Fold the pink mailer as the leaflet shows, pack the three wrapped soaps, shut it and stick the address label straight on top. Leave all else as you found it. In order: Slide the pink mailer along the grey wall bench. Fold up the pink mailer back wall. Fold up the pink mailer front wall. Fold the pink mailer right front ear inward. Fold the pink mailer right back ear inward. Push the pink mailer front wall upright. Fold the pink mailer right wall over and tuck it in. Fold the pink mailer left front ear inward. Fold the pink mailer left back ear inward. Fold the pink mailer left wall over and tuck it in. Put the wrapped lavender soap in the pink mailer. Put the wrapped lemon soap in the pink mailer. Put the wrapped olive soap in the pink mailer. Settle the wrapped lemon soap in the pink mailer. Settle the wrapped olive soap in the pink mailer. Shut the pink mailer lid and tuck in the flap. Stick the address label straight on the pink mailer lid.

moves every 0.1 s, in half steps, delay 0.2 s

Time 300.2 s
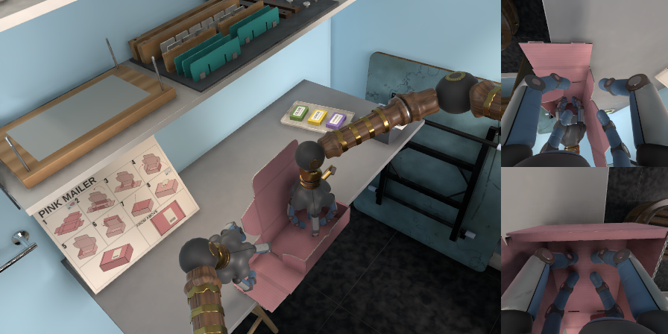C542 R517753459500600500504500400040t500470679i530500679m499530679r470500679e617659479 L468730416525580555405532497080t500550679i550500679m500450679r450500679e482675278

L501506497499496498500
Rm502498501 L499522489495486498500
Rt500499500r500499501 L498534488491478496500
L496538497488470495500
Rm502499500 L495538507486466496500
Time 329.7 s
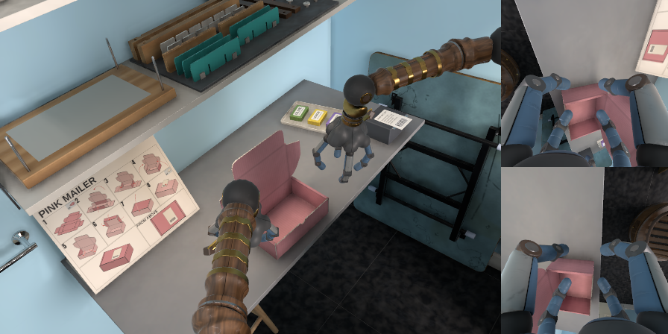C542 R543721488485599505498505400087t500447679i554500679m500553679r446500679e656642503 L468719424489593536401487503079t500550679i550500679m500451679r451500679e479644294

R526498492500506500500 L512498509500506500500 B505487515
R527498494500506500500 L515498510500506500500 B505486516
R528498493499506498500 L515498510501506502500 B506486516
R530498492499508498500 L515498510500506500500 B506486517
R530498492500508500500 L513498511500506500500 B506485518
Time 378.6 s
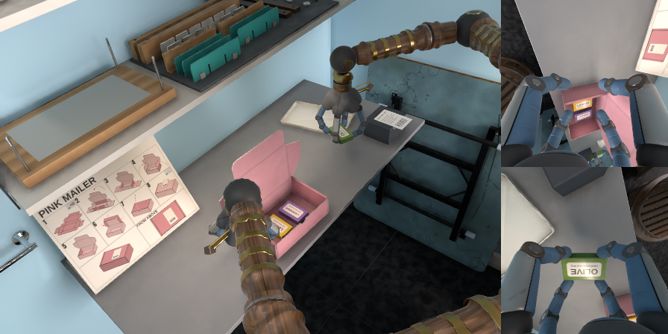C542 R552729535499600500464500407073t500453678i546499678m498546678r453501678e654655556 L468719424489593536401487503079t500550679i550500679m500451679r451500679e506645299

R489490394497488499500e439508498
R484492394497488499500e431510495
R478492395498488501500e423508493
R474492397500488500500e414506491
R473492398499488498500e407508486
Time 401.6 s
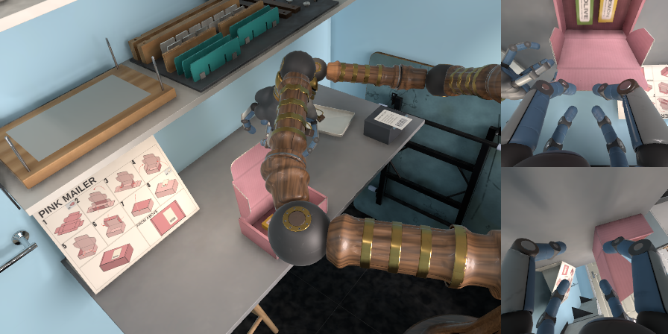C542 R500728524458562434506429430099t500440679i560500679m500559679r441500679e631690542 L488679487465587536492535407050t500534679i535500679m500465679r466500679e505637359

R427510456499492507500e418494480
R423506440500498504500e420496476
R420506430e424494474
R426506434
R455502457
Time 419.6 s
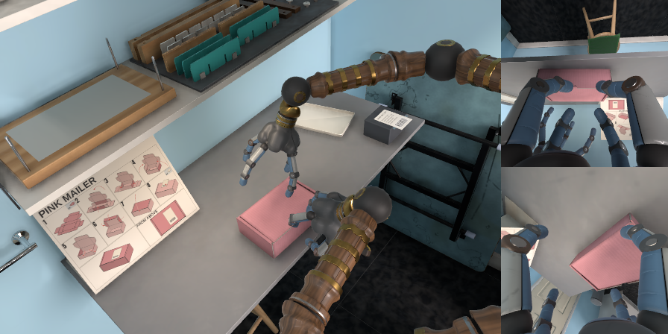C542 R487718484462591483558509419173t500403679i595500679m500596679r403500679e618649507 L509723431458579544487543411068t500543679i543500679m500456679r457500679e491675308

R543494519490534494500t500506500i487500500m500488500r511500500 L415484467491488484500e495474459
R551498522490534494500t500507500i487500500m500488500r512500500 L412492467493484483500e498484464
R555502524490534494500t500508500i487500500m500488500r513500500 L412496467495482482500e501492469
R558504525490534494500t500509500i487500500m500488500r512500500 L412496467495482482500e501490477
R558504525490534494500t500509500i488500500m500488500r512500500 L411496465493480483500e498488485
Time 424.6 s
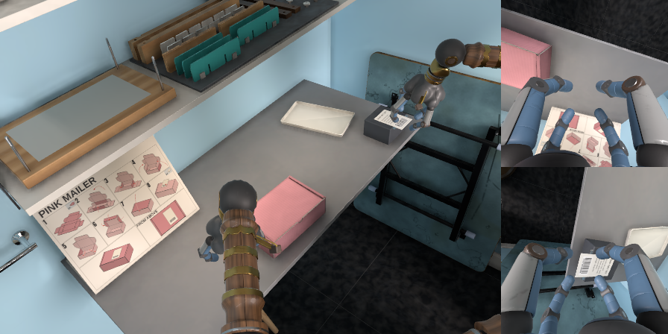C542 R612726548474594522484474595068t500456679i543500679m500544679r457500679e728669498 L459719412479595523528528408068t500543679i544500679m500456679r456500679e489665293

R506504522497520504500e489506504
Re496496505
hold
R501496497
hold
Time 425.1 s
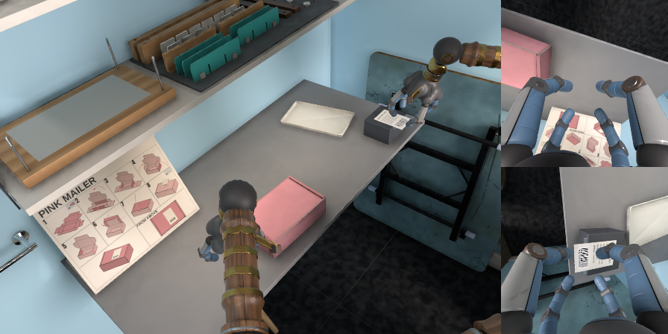C542 R613727553475594523500476597068t500456679i543500679m500544679r457500679e727671498 L459719412479595523528528408068t500543679i544500679m500456679r456500679e489665293

hold
R499520503
R501540506502502499500
R500542504
R500532500501502502500
R495518503
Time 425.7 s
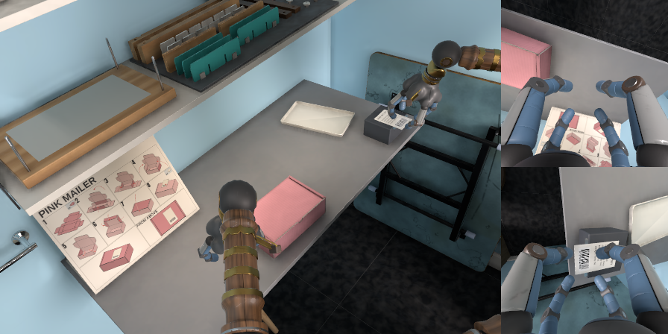C542 R613733555476594524501476597068t500456679i543500679m500544679r457500679e726675497 L459719412479595523528528408068t500543679i544500679m500456679r456500679e489665293

R491508508
R486502512
R485498513t500503500i498500500m500497500r503500500e478490517
Rt500504499i496500499m500496499r504500499e483490514
R499494498i498500500m500498500r502500500
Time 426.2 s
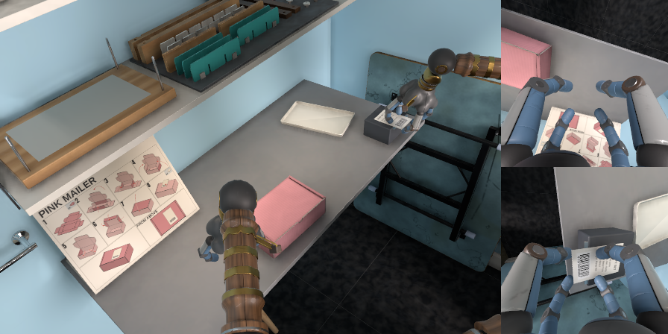C542 R611737557475594524501476597067t500456679i543500679m500544679r457500679e723676498 L459719412479595523528528408068t500543679i544500679m500456679r456500679e489665293

R503492496500500500500m500499500r501500500
R503490496t500505498i494500498m500494498r506500498
R502490495t500501500i499500500m500498500r502500500
R502490495t500503501i497500501m500496501r503500501
R503492496i498500501r502500501
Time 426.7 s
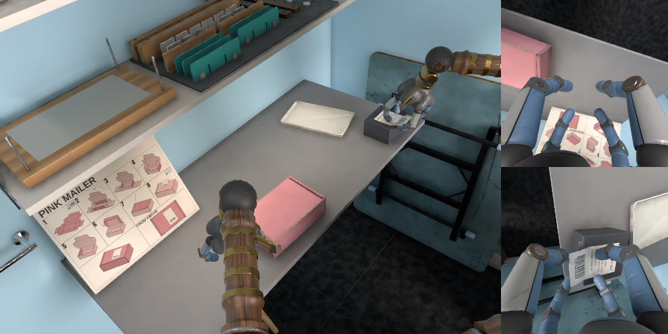C542 R610736558475594524501476597056t500462677i538500678m500538678r462500678e723675499 L459719412479595523528528408068t500543679i544500679m500456679r456500679e489665293

R503492496t500504500i494500500m500496500r504500500
R503492496t500505500i495500500m500494500r505500500
R503492496t500505500i496500500m500494500r505500500
R503494496t500504500i496500500m500495500r505500500
R503494494t500505500i495500500m500495500r505500500
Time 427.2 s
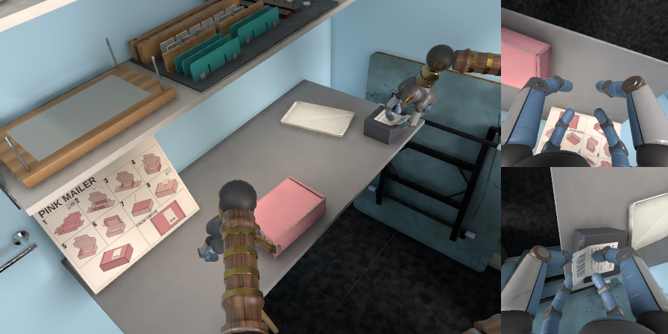C542 R611734557475594524501476597046t500467679i533500679m500533679r466500679e724674499 L459719412479595523528528408068t500543679i544500679m500456679r456500679e489665293

Rt500504500i495500500m500494500r505500500
Rt500504500i495500500m500494500r505500500
Rt500504500i495500500r505500500
R501498497t500502499i497500498m500496498r504500498
Rt500506497i492500496m500491495r508500496
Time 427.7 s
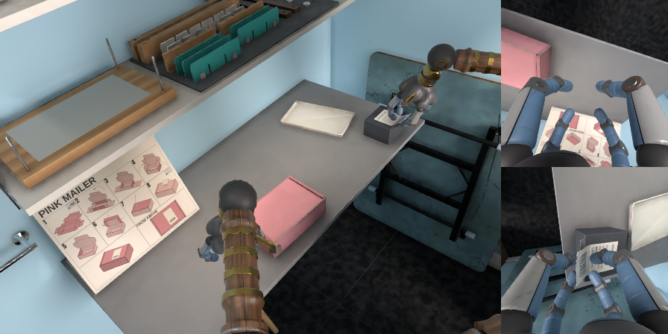C542 R611734557475594524501476597031t500474679i527500679m500525679r474500679e724674498 L459719412479595523528528408068t500543679i544500679m500456679r456500679e489665293

Rt500501500i499500500m500498499r502500500
Rt500503499i495500498m500495498r505500498
Rt500505497i491500496m500492496r509500496
Rt500499501i502500502m500502502r499500502
R503496496t500496502i506500503r495500503
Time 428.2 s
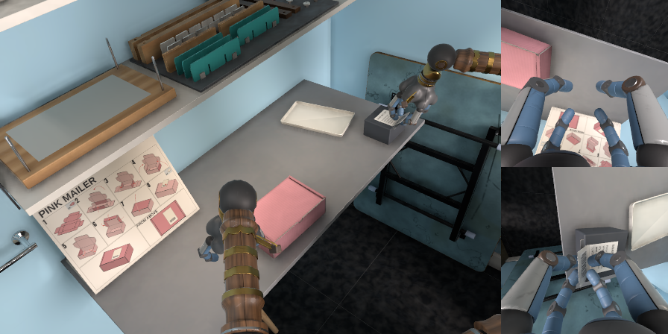C542 R611734557475594524501476597019t500479677i520500676m500518676r481500676e724674498 L459719412479595523528528408068t500543679i544500679m500456679r456500679e489665293

R503496494t500499501i502500501m500501501r499500501
Rt500502501i498500501m500499501r502500501
Rt500503501i498500501m500498501
Rt500503501i498500501m500498501r503500501
Rt500504501i496500501m500496501r504500501
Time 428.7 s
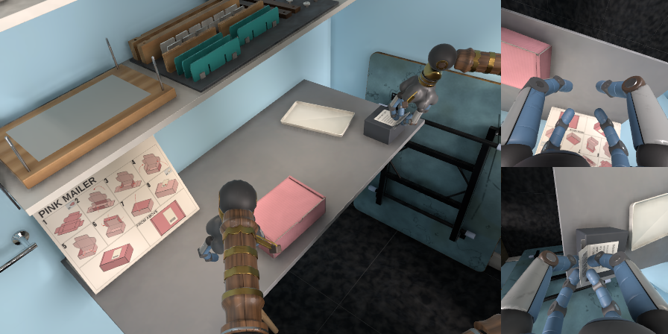C542 R611733556475594524501476597019t500479678i520500678m500518678r482500678e724674498 L459719412479595523528528408068t500543679i544500679m500456679r456500679e489665293

Rt500505500m500496500r505500500
Rt500505500i495500500m500495500r506500500
Rt500506500i494500500m500495500r506500500
Rt500505500i494500500m500499500r506500500
R501498497t500506499i494500499m500500499r501500499
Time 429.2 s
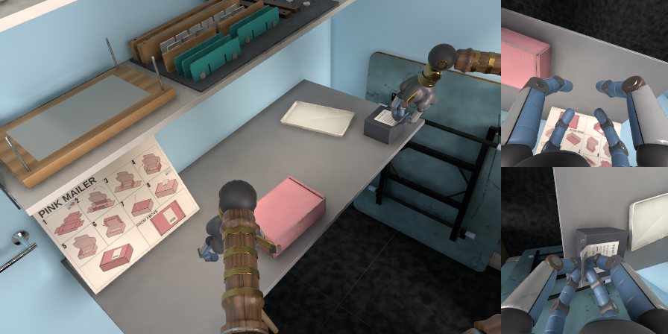C542 R611733557475594524501476597008t500486679i515500679m500514679r487500680e724674498 L459719412479595523528528408068t500543679i544500679m500456679r456500679e489665293

Ri497500499m500497499r504500498
Rt500506496i492500495m499491496r510499494
Rt500509494i486499491m499485492r516499491
Rt500512493i483499490m499482490r520499489
Rt500511494i485499491m499484491r518499490
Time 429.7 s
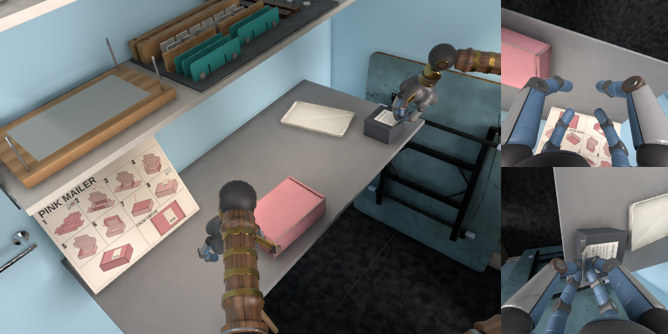C542 R611733556475594524501476597005t500488680i513501680m501513680r488501680e724674498 L459719412479595523528528408068t500543679i544500679m500456679r456500679e489665293

Rt500511493i484499490m499483490r518499489
Ri484499491
hold
R504500495t500511494i485499491
hold
hold
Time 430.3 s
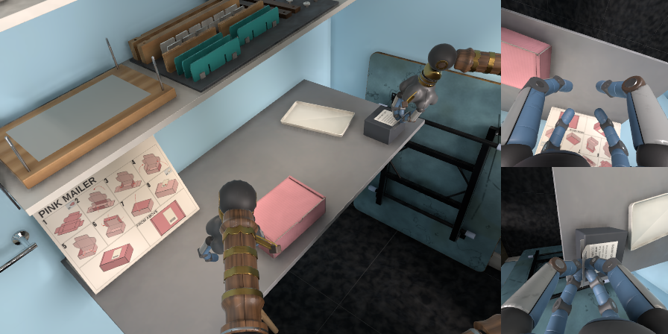C542 R611733557475594524501476597003t500489679i512500679m501512679r490500679e725674498 L459719412479595523528528408068t500543679i544500679m500456679r456500679e489665293

hold
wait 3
R503496496
R501492497
R500484500503500501500i485499492
R500480500505500504500
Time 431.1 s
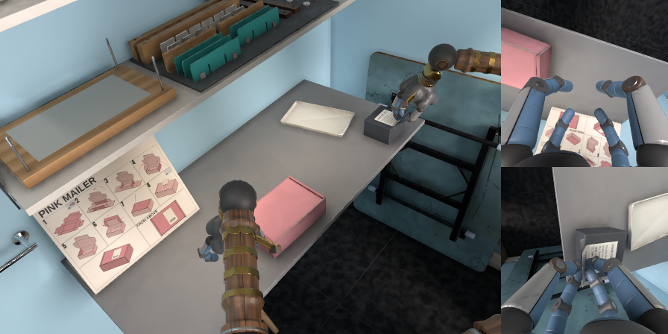C542 R611733557475594524501476597002t500489679i512500679m501511679r490500679e725674498 L459719412479595523528528408068t500543679i544500679m500456679r456500679e489665293

R498480501506500506500m500484491r517500490
R497480502507500508500
R496478505508500507500t500509495i488499493m500486492r515500492
R496478505508500507500t500508496i490499495m500489494r513500493
R494478506506500506500t500508495i490500494m500488493r514500492e503496501
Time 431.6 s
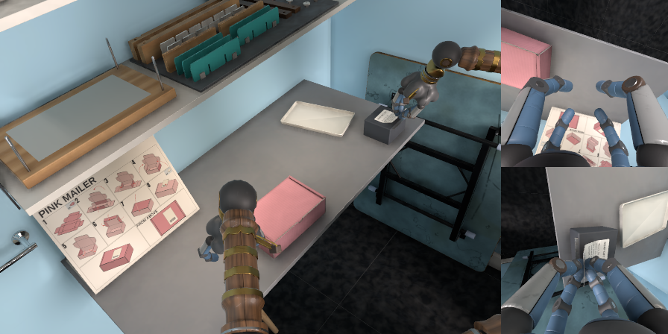C542 R610728558470591529503470595002t500489679i512500679m501511679r490500680e727675496 L459719412479595523528528408068t500543679i544500679m500456679r456500679e489665293

R493478504506500506500m500489493r513500492e501496502
R495478503507500508500e502500499
R496480500507500508500t500508496
R505484493506500506500r513499493
R514488483505500504500i490500495
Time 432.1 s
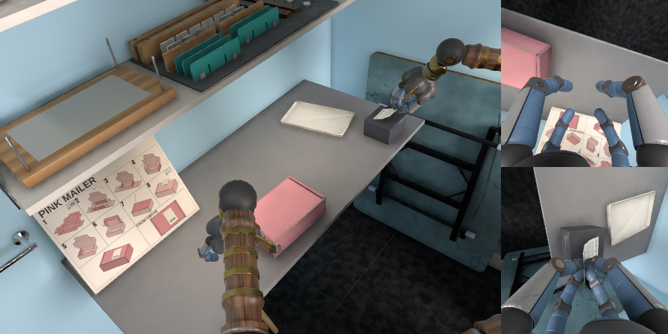C542 R608722560465587534505465594002t500489679i512500679m501511679r490500679e729675495 L459719412479595523528528408068t500543679i544500679m500456679r456500679e489665293

R521490477504500503500
R525490475504500503500r513500493
R515492482
hold
hold
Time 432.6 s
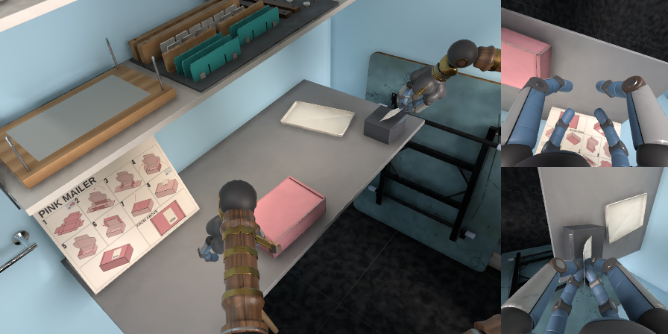C542 R613720555462585537506462592002t500489679i512500679m501511679r490500680e735677490 L460719412479595523528528408068t500543679i544500679m500456679r456500679e489665293

hold
R489468481496500497500
R473440465493502495500e469454543
R447446454492502491500t500508495m500488493r513500492e444452559
R423468454492502491500t500509494i488500493m500486492r515500491e421466563
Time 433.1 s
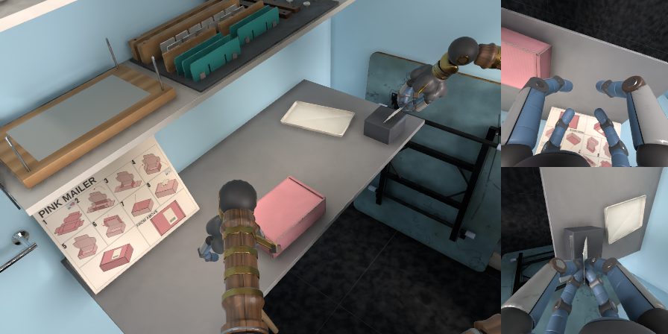C542 R610714552464586535506465593002t500489679i512500679m501511679r490500680e732673494 L460719412479595523528528408068t500543679i544500679m500456679r456500679e489665293

R409484452491502492500t500510494i487500492m500485491r516500490e405476563
R405492453491502492500t500509495i488500493m500486492r515499491e394478560
R405494453493504492500i490500494m500488493r513499492e390482553
R406492452493504492500i489500494m500486492r515499491e386482546
R410492450494502494500t500510494i487500492m500485491r516500490e390484537
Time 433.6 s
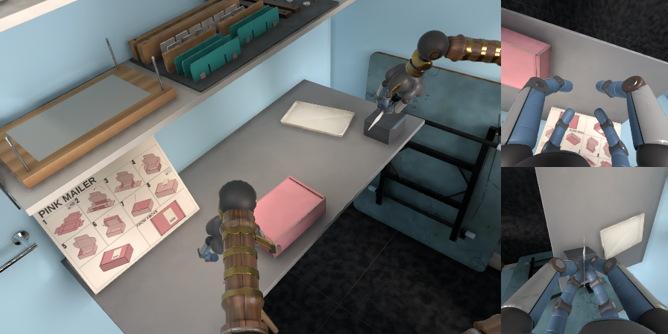C542 R586710540472592529506472596002t500489679i512500679m501511679r490500679e708665509 L459719412479595523528528408068t500543679i544500679m500456679r456500679e489665293

R413494452495500496500t500511494i486500492m500484491r517500490e397486528
R422496452496500497500t500510495i488500493m500485492r515500491e408492520
R430496452t500508496i491500496m500488494r512499493e416496513
R434498452e422500507
R439498452i491500495e427500504
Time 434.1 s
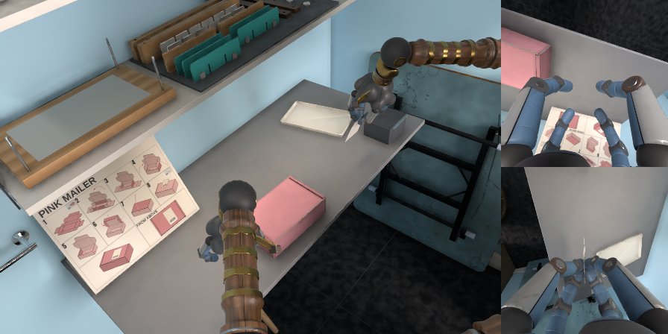C542 R563709527477594525506476597002t500489679i512500679m501511679r490500679e682662516 L459719412479595523528528408068t500543679i544500679m500456679r456500679e489665293

R439498452m500488493e428502502
R439498452e422496500
R437500453
R437500453
R439498452e422498491
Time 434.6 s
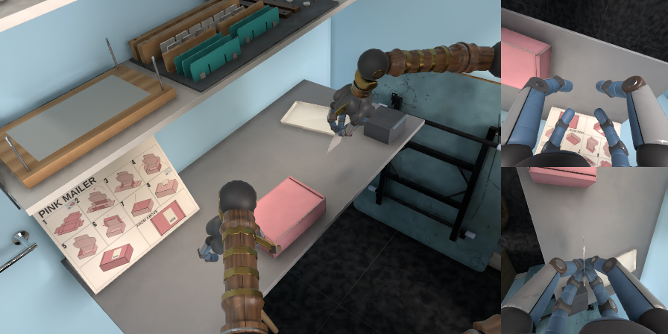C542 R545709515477594525506476597002t500489679i512500679m501511679r490500679e663661517 L459719412479595523528528408068t500543679i544500679m500456679r456500679e489665293

R440498454e423492490
R439498452e423496486
R439498452e424496483
R440498454e425496480
R440498454500500500500e425498478
